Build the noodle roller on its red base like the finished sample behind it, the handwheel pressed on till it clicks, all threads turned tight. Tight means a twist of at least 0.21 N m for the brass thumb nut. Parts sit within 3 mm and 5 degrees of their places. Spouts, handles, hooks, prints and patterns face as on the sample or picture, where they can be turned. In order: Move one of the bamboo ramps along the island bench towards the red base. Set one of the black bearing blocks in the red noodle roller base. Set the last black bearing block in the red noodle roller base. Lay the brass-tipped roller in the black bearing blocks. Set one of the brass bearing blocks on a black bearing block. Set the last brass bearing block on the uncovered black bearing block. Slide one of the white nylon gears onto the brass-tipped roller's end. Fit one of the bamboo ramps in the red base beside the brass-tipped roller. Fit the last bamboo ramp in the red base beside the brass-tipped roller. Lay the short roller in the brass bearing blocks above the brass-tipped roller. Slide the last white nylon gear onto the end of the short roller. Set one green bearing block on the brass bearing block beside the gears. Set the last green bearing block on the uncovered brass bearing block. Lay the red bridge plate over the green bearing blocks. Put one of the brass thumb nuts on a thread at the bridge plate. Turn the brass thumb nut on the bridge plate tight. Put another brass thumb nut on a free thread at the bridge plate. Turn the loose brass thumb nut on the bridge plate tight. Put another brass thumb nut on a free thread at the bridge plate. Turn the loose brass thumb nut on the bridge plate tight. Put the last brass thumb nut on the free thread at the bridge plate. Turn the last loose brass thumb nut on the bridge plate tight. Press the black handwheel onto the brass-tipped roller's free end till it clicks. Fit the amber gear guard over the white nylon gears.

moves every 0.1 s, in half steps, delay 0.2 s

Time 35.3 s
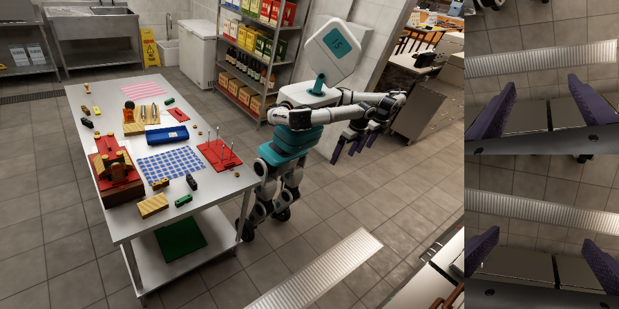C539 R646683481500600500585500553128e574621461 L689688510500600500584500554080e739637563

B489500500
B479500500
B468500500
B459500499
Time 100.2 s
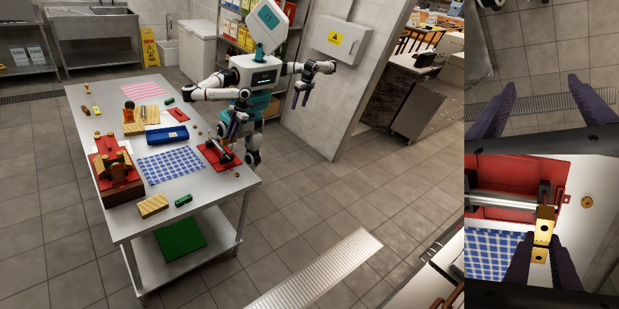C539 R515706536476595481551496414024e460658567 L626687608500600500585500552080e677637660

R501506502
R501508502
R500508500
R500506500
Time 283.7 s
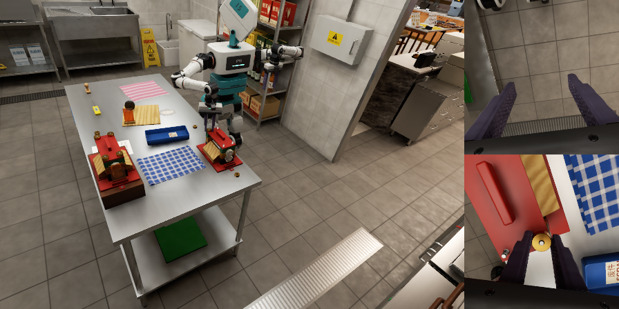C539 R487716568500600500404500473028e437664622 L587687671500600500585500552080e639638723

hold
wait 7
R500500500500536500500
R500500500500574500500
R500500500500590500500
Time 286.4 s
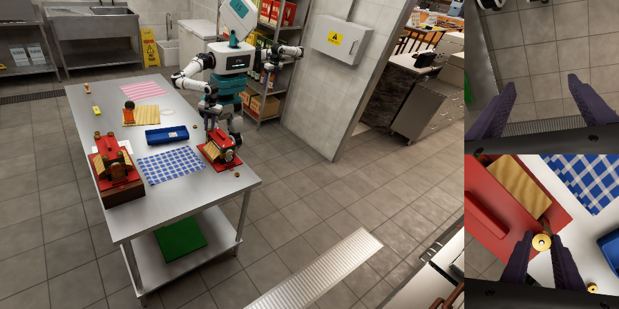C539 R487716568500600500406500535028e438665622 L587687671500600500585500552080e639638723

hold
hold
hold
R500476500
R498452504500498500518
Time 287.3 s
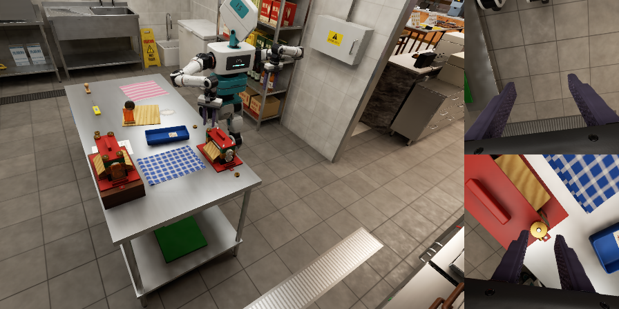C539 R485706574500600499402500520044e433662623 L587687671500600500585500552080e639638723

R468526579501438502500
R468538579503438500500
R470552577503442500500
R471562573503446500500
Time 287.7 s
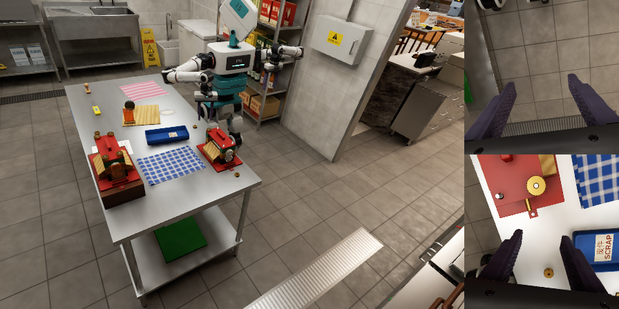C539 R479709588500600499402499480058e422663630 L587687671500600500585500552080e639638723

R473570566503450500500
R476576561502454499500
R478578557502458499500
R478576554500460500500
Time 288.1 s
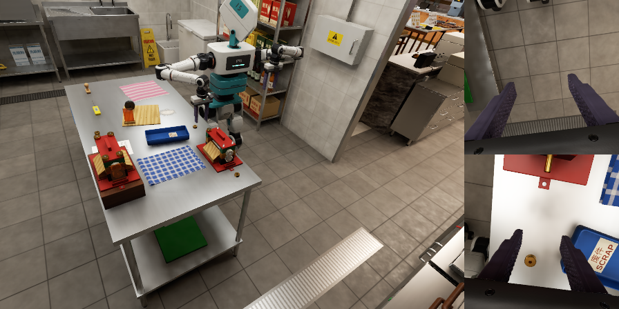C539 R472726605500600499421499439058e407661644 L587687671500600500585500552080e639638723

R483562544500468500500
R487546533502476499500
R493524517502486499500
hold
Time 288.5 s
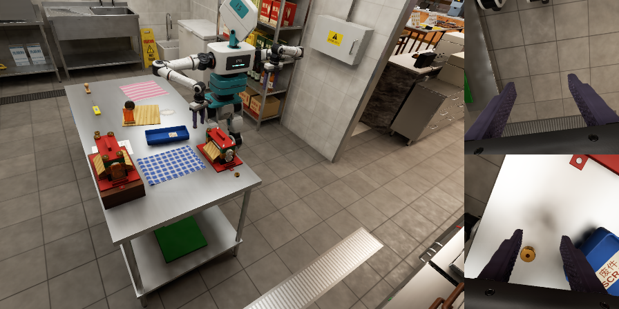C539 R468740615500600499439500421058e403659650 L587687671500600500585500552080e639638723

R500500500
hold
B499500500
B491500500
B478500500
B470500500
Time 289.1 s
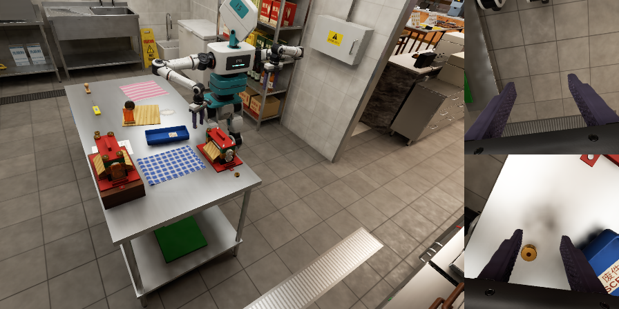C539 R468741616500600500440500420058e402659652 L587687671500600500585500552080e638638724

R498496504 B473500500
B486500500
hold
R503504495501500502500
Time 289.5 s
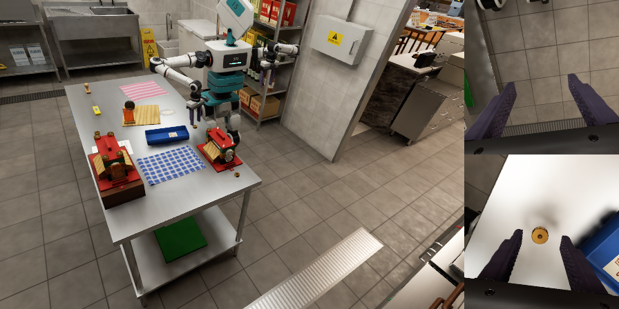C539 R461740626500600499440500420058e396659661 L581687682500600500585500552080e632638733

hold
hold
hold
R500500500
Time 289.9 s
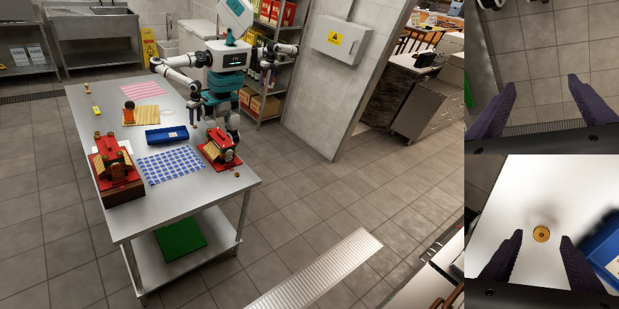C539 R462741625500600500440500420058e397659660 L582687681500600500585500552080e633638733

hold
hold
R500520500
R498540501
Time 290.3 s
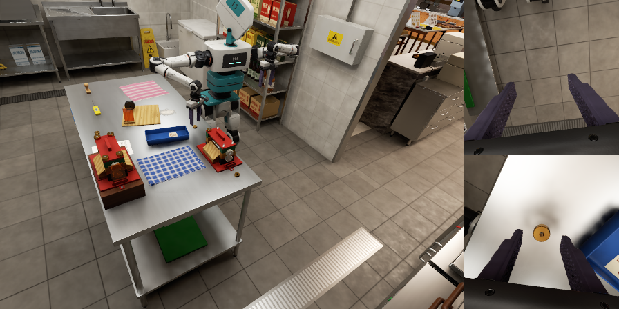C539 R462741626500600500440500420058e397659660 L581687681500600500585500552080e633638733

R498542501
R500534500
R500520500
hold
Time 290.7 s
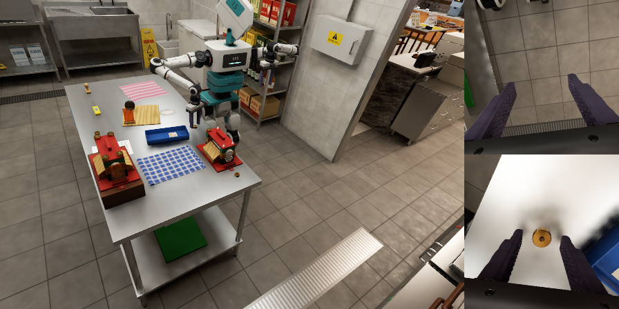C539 R462748626500600500440500420058e397660659 L581687681500600500585500552080e633638733

hold
R500500500500500500460
R502500499500500500460
R502500499500500500460
hold
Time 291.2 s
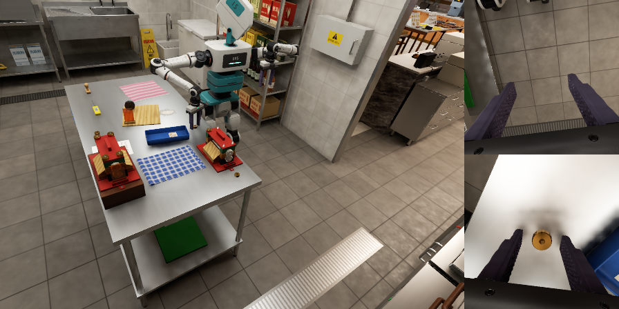C539 R462750626500600500440500420058e398661659 L581687681500600500585500552080e633638733

R500498500500500500460
R500500500500500500470
hold
hold
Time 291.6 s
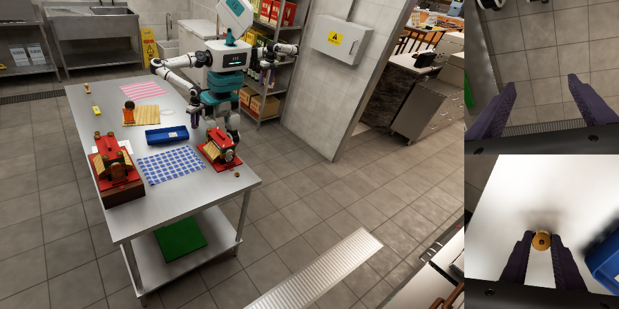C539 R462750626500600500440500420029e398661658 L581687681500600500585500552080e633638733

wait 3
R500474497500498500500
R505448490500492500500
R516432475500474500500
R525424459500458500500
R532420448500450500500
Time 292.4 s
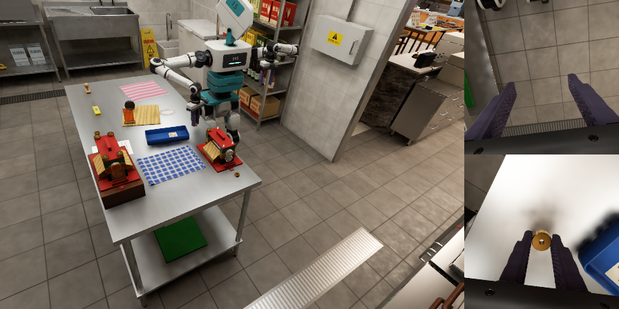C539 R463740623500600499448500415029e398660658 L581687681500600500585500552080e633638733

R533422447500448500500
R535426443500444500500
R536430441500442500500
R538440440498440501500
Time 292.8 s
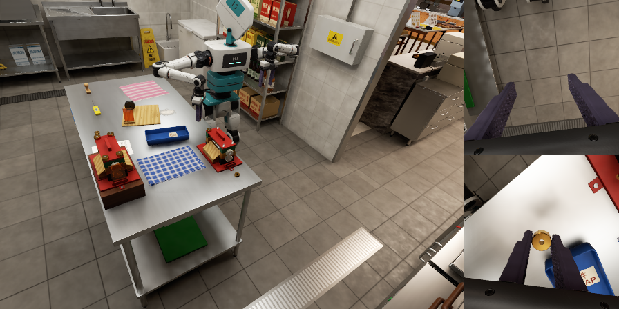C539 R471723611501600500486500401029e406664649 L581687681500600500585500552080e633638733

R538448440498440501500e557498453
R538458440498440501500
R538466440497438500500
R536478441499438498500
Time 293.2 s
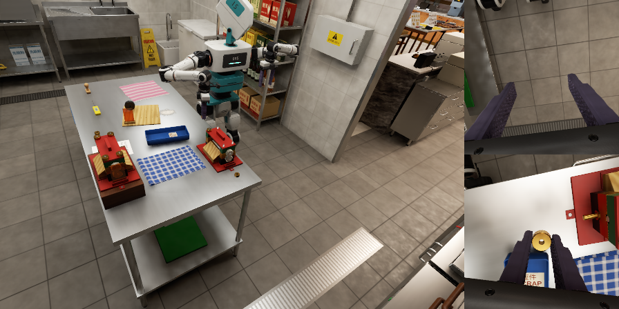C539 R478712599500600500525500403029e416665640 L581687681500600500585500552080e633638733

R536486444500440500500e554486471
R536494444498440501500e554480474
R536496444497442500500
R528498454497450500500
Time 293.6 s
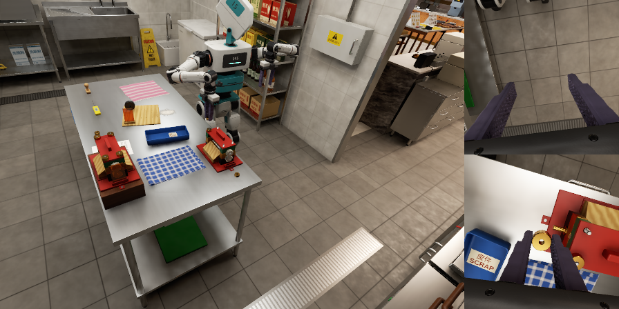C539 R487707585500600501571501429029e432662631 L581687681500600500585500552080e633638733

R519500467497464500500
R511500482499480498500
hold
hold
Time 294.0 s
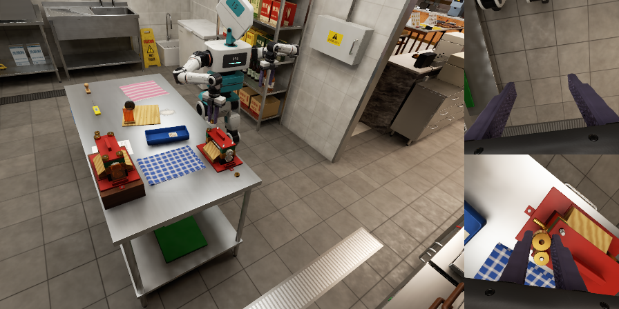C539 R492707578500600500587500452029e440660628 L581687681500600500585500552080e633638733

hold
R520502496
R537506491500502503500
R539510490
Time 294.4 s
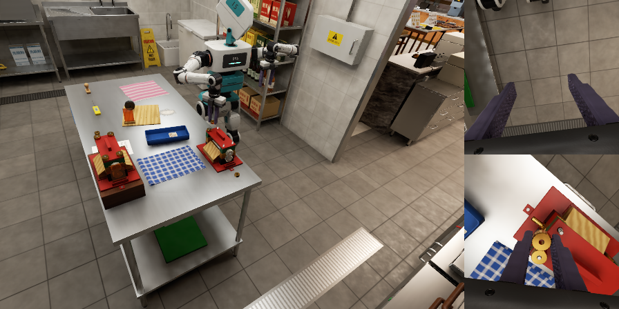C539 R494707577501600500588499452029e442660628 L581687681500600500585500552080e633638733

R530514492
R514510495
hold
hold
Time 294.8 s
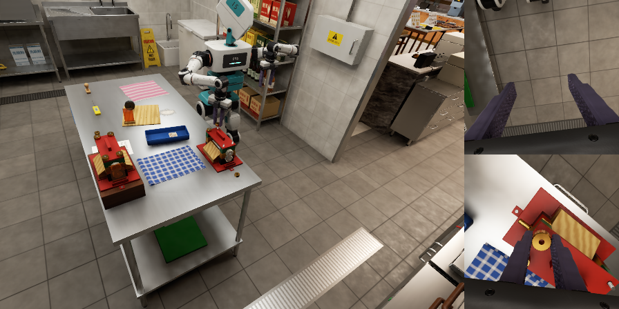C539 R500710576499600500587501451029e448661626 L581687681500600500585500552080e633638733

hold
R500502500
R500506500
R500508500499498498500
R500510500
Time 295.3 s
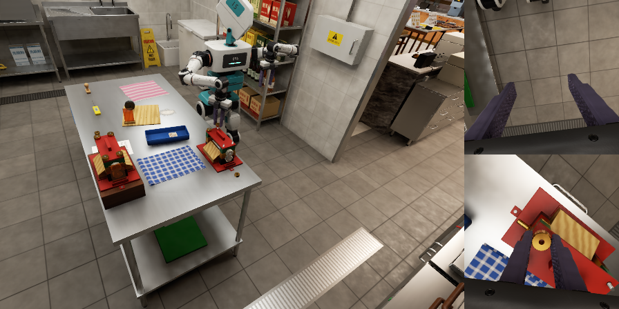C539 R500711575500600500587500451029e448661626 L581687681500600500585500552080e633638733

R500510500
R500510500
R500510500
R500510500
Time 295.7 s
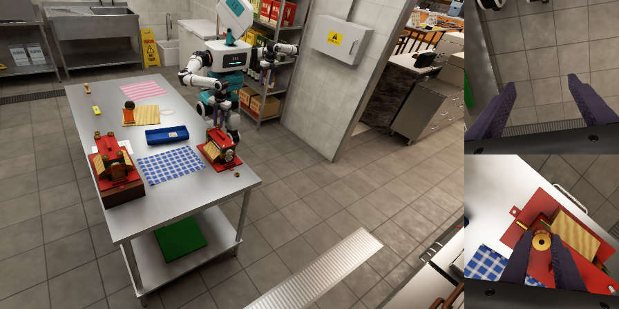C539 R500713575500600499588500452029e447662627 L581687681500600500585500552080e633638733

R500508500
hold
hold
R500502500500550500506
R500502500500600500500
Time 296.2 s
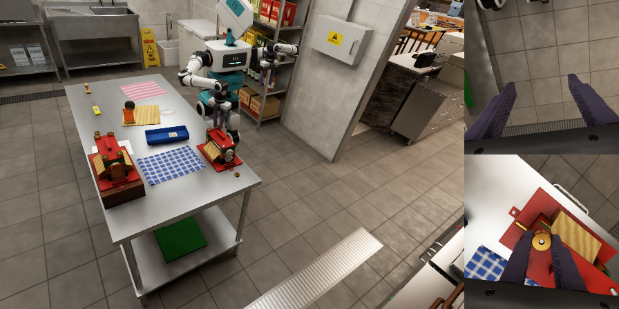C539 R500714575500600499588500452029e447663627 L581687681500600500585500552080e633638733

R500502500500616500500
R500502500500616500500
R500502500499616498500
R500504500499616498510
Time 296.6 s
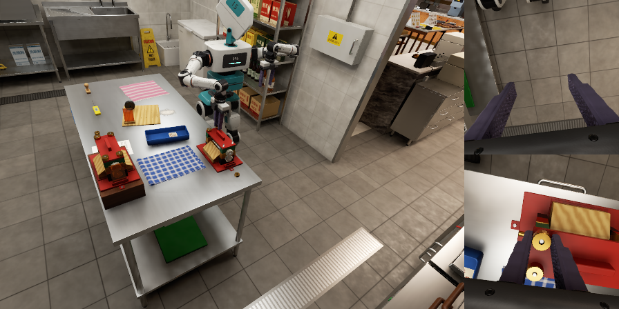C539 R500714575500600500535500406029e448663627 L581687681500600500585500552080e633638733

R500504500502616499500
R500500500502608499500
R500498500500568500500
hold
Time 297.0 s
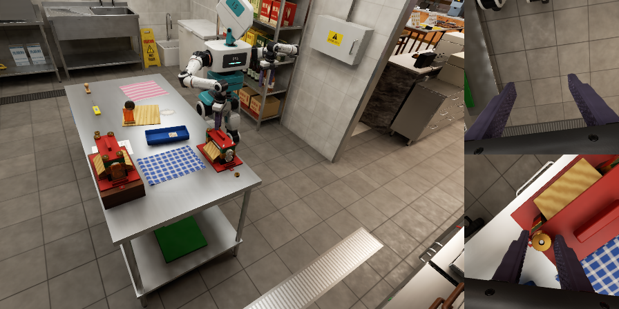C539 R500715575500600500460500408039e448664627 L581687681500600500585500552080e633638733

R500500500500504500492
hold
hold
hold
